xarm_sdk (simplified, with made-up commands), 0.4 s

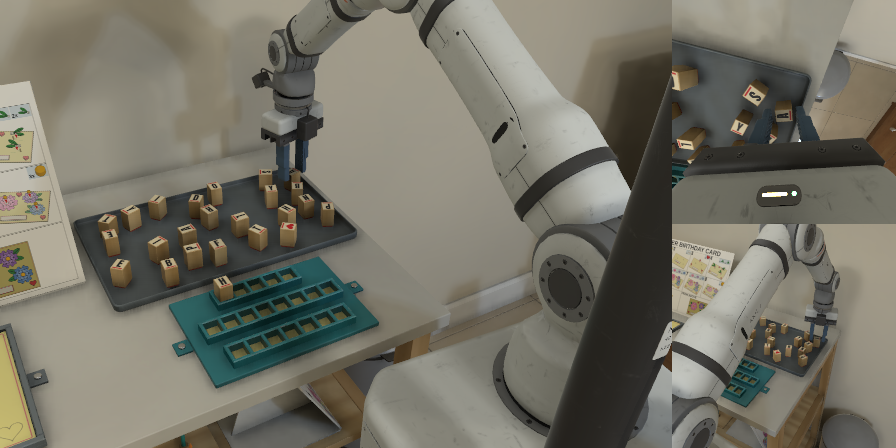R 713 53 45, -1 1 -100, 40 -92 -1, 34. Base. Camera -284 480 670, 73 -38 -57, -43 -90 5
arm.set_servo_cartesian([713.4, 53.4, 44.9, -179.6, 0.2, 23.5])
arm.set_gripper_position(261)
base.move(0.0, 0.0, 0.0)

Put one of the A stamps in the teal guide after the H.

arm.set_servo_cartesian([713.7, 53.5, 35.9, -179.6, 0.1, 23.5])
base.move(-0.1, 0.0, 0.0)
